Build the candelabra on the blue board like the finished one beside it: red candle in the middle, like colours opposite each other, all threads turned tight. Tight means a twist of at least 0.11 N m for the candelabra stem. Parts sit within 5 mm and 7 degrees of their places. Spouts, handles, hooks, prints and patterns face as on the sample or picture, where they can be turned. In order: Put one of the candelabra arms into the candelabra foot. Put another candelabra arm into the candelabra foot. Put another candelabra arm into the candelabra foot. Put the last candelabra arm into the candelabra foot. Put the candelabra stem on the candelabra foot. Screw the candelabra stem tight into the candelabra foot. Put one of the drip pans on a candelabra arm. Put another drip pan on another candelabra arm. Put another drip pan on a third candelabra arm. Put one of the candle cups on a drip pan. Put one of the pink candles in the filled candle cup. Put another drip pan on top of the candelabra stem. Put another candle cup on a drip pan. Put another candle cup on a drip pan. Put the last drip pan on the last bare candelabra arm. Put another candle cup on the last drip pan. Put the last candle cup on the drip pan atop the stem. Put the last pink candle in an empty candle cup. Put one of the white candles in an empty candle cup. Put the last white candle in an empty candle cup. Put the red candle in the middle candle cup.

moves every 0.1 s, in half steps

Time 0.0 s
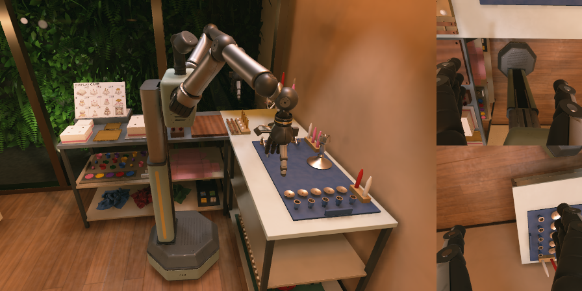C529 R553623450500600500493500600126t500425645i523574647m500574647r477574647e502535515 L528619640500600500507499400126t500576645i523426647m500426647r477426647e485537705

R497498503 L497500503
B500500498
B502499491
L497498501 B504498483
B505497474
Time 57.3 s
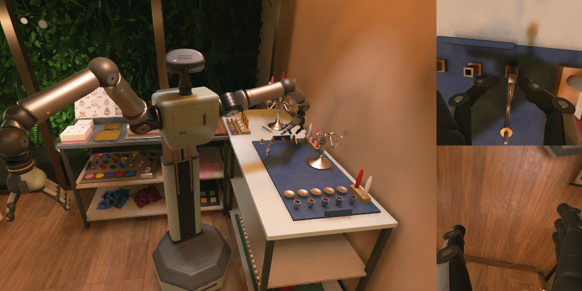C529 R360636400500600500589500545126t500425645i523574647m500574647r477574647e399549472 L640703675494597525599503514027t500523644i523398629m500479646r477398629e594600606

L502524501m500501500
L500522500t500496500m500504500
L498516499
L497506501m500504500
Lt500496500m500505500
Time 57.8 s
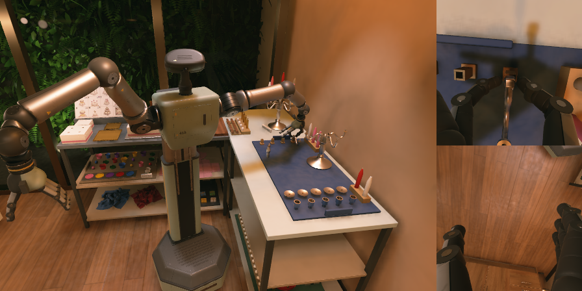C529 R360636400500600500589500545126t500425645i523574647m500574647r477574647e399549472 L641709674494596526599503514020t500520644i523398629m500482646r477398629e594603607

L497498501500502500500
Lt500496500m500505500
Lm500505500
Lt500496501m500502500
Lt500492497i500502502m500515494r500502502
Lt500482491i500506505m500529483r500504504
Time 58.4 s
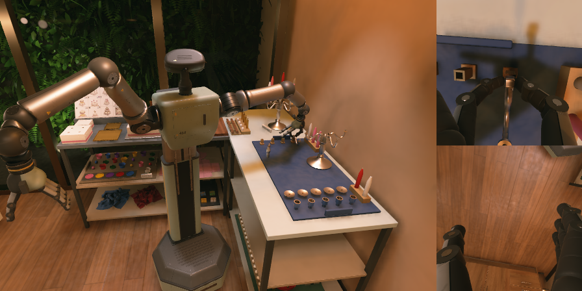C529 R360636400500600500589500545126t500425645i523574647m500574647r477574647e399549472 L641708674494596526599503513011t500516645i523398630m500487647r477398629e594603607

L497496501t500474485m500540473r500506505
L497484501i500506505m500538474r500506505
L497470501t500474486i500506505m500539474r500506505
L497460501i500507505r500507505
L498456499i500507505r500507505
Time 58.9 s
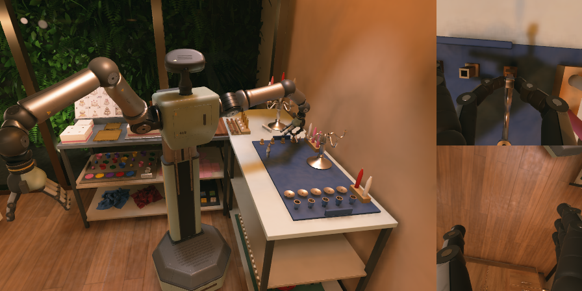C529 R360636400500600500589500545126t500425645i523574647m500574647r477574647e399549472 L641704674494596526599503513008t500514644i523407637m500488646r477406637e594600606

L500452496498508499500r500506504
L502450488498520499500i500505503r500506504
L502456484498530499500
L503462482498534499500
L503470482497536501500i500503501
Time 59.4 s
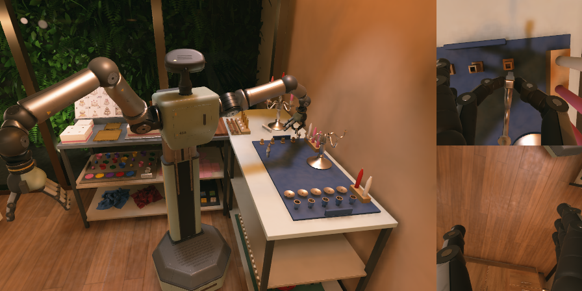C529 R360636400500600500589500545126t500425645i523574647m500574647r477574647e399549472 L642692671499597526600503493008t500514644i523414642m500488646r477414642e594593599

L503474482497538501500
L503476482496538500500i500503501
L505476481496538499500i500504502
L504476478498536499500i500505502
L504476478497536501500
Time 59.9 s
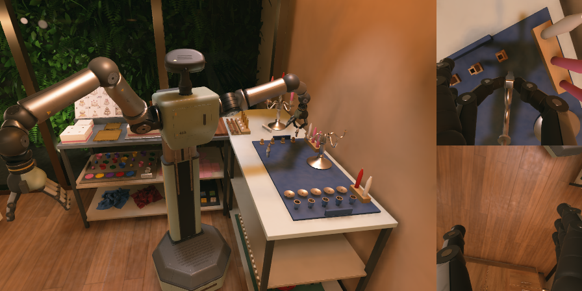C529 R360636400500600500589500545126t500425645i523574647m500574647r477574647e399549472 L644686665508597523591503458008t500514644i523420644m500488646r477415642e594590592

L504478478497536501500e497486486
L506478479497538501500
L506478479497538501500
L506480479498536499500
L504480478497536501500
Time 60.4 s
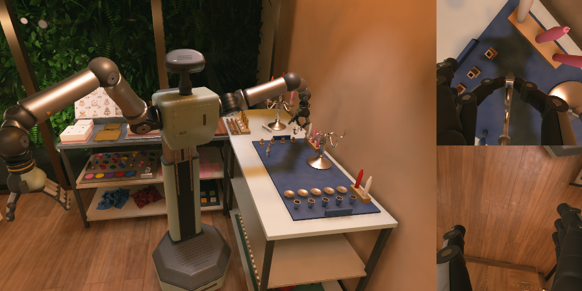C529 R360636400500600500589500545126t500425645i523574647m500574647r477574647e399549472 L646681658514597518570503428008t500514644i523422645m500488646r477415642e594587588

L504480478497536501500
L507480477497538501500
L507480477497538501500
L507482477499536502500
L507482477499536502500
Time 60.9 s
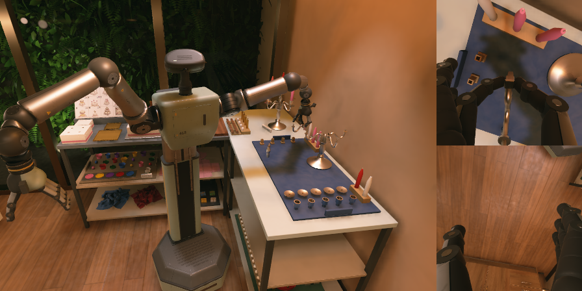C529 R360636400500600500589500545126t500425645i523574647m500574647r477574647e399549472 L648677652517598511540503409008t500514644i523422645m500488646r477415642e594586586

L507482477499538502500
L505482476497538501500
L507482477497536501500
L507484477499536502500
L507484475499536502500e495490496
